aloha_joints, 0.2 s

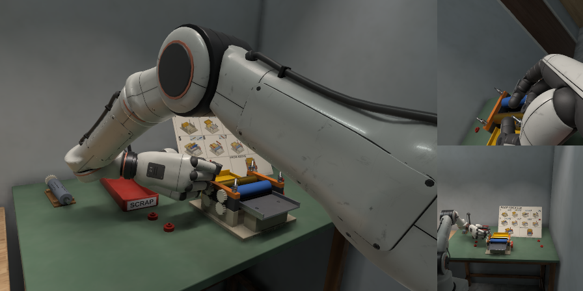R joints -20 61 63 -125 149 155, 689 -57 137, 38 -91 -15, -92 -39 1, 7, tips 24 46 155, 25 88 157, 9 61 105, -14 57 94, -30 56 84. Torso joints 429. Base. Camera 56 250 335, 87 -45 -20, -44 -89 8
[-0.341, 1.066, 1.098, -2.179, 2.608, 2.704, 0.05, 0.024, 0.046, 0.155, 0.025, 0.088, 0.157, 0.009, 0.061, 0.105, -0.014, 0.057, 0.094, -0.030, 0.056, 0.084, 0.429, 0.000, 0.000, 0.000]

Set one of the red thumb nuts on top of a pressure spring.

[-0.363, 0.981, 1.171, -2.042, 2.506, 2.738, 0.05, 0.024, 0.046, 0.155, 0.025, 0.088, 0.157, 0.009, 0.061, 0.105, -0.014, 0.058, 0.093, -0.030, 0.056, 0.083, 0.429, 0.000, 0.000, 0.000]
